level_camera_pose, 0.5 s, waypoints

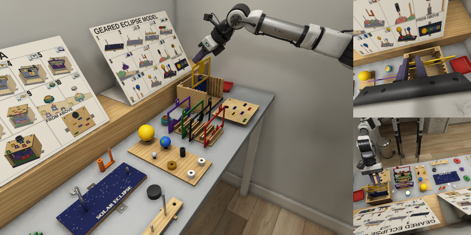R 71 290 861, -56 73 39, 58 1 81, 19. Base. Camera 1260, -2 55 83, 100 4 0
R518573465444573539558501581019 B500500500

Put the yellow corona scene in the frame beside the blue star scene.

R518586465444573539558501581000
